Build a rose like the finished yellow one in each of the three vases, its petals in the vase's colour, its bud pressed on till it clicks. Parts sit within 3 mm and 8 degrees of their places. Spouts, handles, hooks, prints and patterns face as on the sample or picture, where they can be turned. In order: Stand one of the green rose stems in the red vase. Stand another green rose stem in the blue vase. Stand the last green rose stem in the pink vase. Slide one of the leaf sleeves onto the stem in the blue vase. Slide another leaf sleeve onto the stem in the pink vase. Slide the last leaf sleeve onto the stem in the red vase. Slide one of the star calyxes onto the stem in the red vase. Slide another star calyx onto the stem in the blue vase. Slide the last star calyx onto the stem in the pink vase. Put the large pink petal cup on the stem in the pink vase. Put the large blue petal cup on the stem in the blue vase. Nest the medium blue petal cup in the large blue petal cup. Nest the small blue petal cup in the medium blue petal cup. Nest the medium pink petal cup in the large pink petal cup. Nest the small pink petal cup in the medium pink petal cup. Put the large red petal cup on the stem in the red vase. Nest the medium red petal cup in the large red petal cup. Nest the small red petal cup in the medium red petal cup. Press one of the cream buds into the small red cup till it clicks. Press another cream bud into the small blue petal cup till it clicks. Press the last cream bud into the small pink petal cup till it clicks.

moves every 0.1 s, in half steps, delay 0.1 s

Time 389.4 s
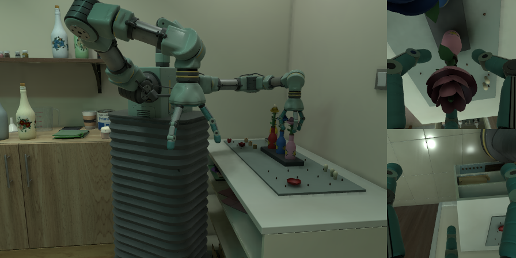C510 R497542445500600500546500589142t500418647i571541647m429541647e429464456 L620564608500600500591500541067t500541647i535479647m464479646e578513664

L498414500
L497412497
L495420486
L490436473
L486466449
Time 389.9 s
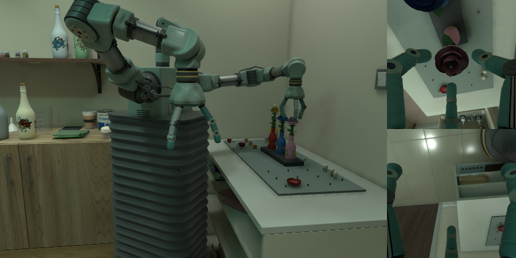C510 R497542445500600500546500589142t500418647i571541647m429541647e429464456 L620549608500600500592500539067t500541647i535479647m464479646e578504663

L480498427
L473526405500498500500
L469544390500494500500
L467554381
L466560377498492500500
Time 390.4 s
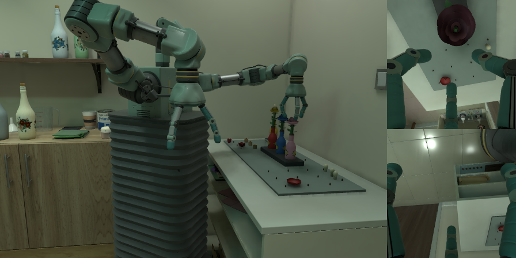C510 R497542445500600500546500589142t500418647i571541647m429541647e429464456 L617548593500600501592500540067t500541647i535479647m464479646e581503652

L466562377498494500500
L466566379498492500500
Re506500499 L467566381498494500500e509556393
L467570381500492500500
L468574383500492500500
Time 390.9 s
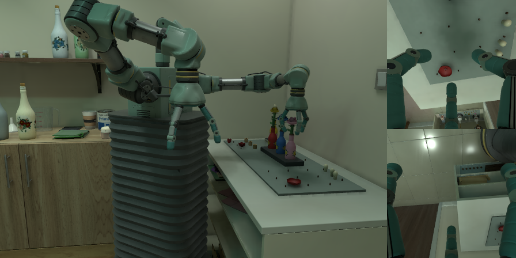C510 R497542445500600500546500589142t500418647i571541647m429541647e429464456 L610561568500600500590500544067t500541647i535479647m464479646e585512633

L468578387
L470584394498494500500
L472590401499494498500
L476598414499494498500
L480600429
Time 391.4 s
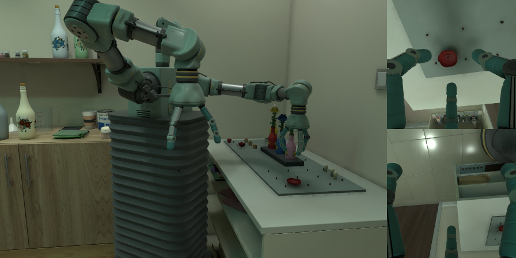C510 R497542445500600500546500589142t500418647i571541647m429541647e429464456 L605578545499600501587500549067t500541647i535479647m464479646e583524612

L487590454498496500500
L492570475
L496542493
hold
hold
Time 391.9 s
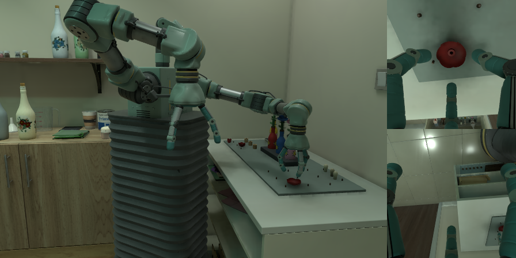C510 R497542445500600500546500589142t500418647i571541647m429541647e429464456 L602595535500600500586500551067t500541647i535479647m464479646e579534602

hold
L498496501
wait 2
L500510502
L499522504
L499534504
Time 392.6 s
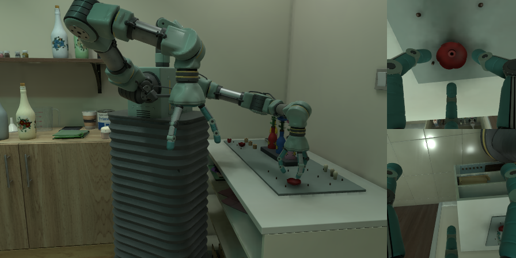C510 R497542445500600500546500589142t500418647i571541647m429541647e429464456 L602596535500600500586500551067t500541647i535479647m464479646e579535602

L499536504
L500534502
L498528501
L497518503
L497508503
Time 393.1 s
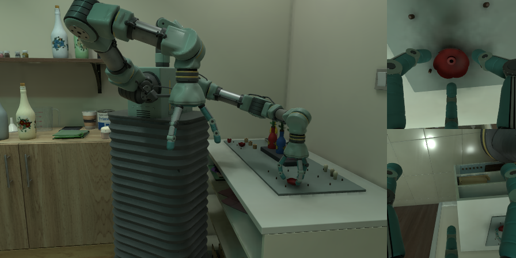C510 R497542445500600500546500589142t500418647i571541647m429541647e429464456 L602603535500600500586500551067t500541647i535479647m464479646e577539601

hold
hold
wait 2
Lt500494500i496503500m504502500
hold
Lt500494500i496503500m504502500
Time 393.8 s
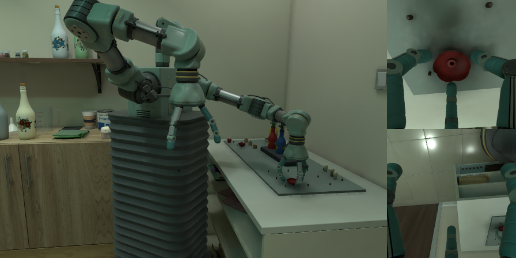C510 R497542445500600500546500589142t500418647i571541647m429541647e429464456 L602604535500600500586500551062t500539647i534481647m466480646e577540601

Lt500495500i495502500m504502500
Li496502500m504502500
Lt500499500i499500500m501501500
Lt500498500i499500500m501501500
hold
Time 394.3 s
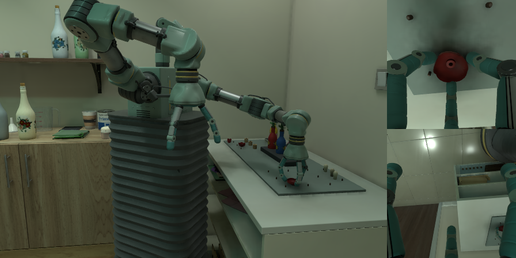C510 R497542445500600500546500589142t500418647i571541647m429541647e429464456 L602604535500600500586500551052t500533647i529483647m470482647e577540601

Li498501500m501501500
Lt500498499
hold
Lm502501499
L500490502
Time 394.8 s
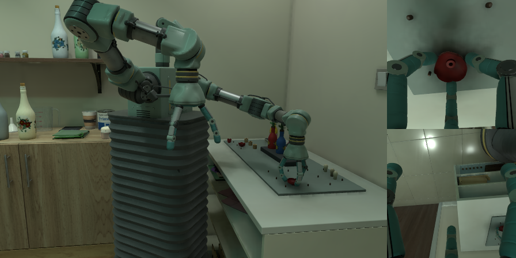C510 R497542445500600500546500589142t500418647i571541647m429541647e429464456 L602604535500600500586500551050t500531646i528483647m470483647e577540601

L499474504
L501450506
L501424515500502500500
L500402527500504500500e520452521
L500386543500508500500e525436541
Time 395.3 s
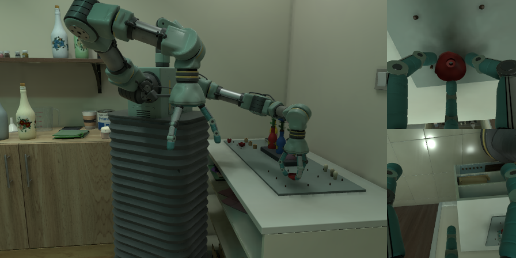C510 R497542445500600500546500589142t500418647i571541647m429541647e429464456 L602596536500600500586500550048t500531646i528484647m471483646e578536603

L501378562500512500500e527430560
L504378579500516500500e527424576
L504384596500520500500e523432586
L505394606500520500500e517436593
L505402614501520502500
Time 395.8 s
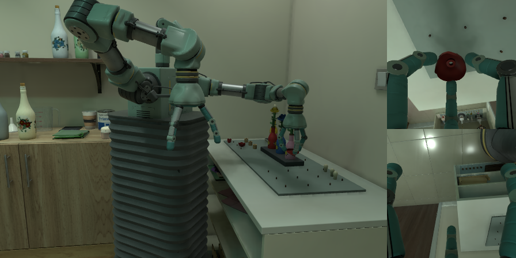C510 R497543445500600500546500589142t500418647i571541647m429541647e429465456 L603573549501600500591499542048t500531646i528484647m471483646e584523616

L506410619501520502500
L505418625501520502500
L506422627500522500500
L505426631500522500500
L507430633500522500500
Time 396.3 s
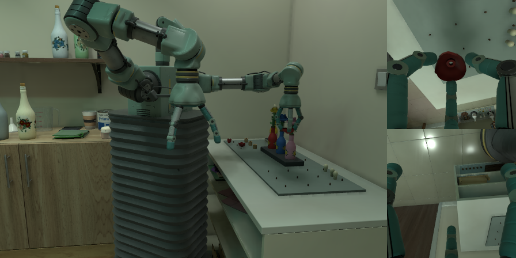C510 R497543445500600500546500589142t500418647i571541647m429541647e429464455 L604556573500600500596500528048t500531646i528484647m471483646e585511638

L505434635500520500500
L506438635500520500500
L506442637502520500500
L506444637502520500500
L506444639502522500500
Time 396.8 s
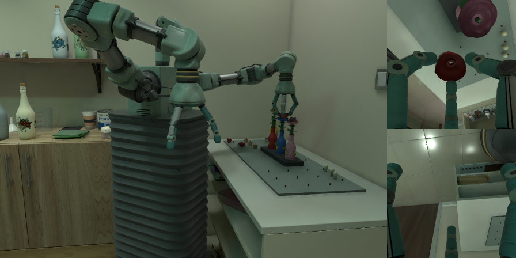C510 R497542445500600500546500589142t500418647i571541647m429541647e429464455 L606544600500600500599500514048t500531646i528484647m471483646e578502661

L506446639500522500500
L507450640500522500500
L507454642500520500500
L507458642502520500500
L505464643502518500500
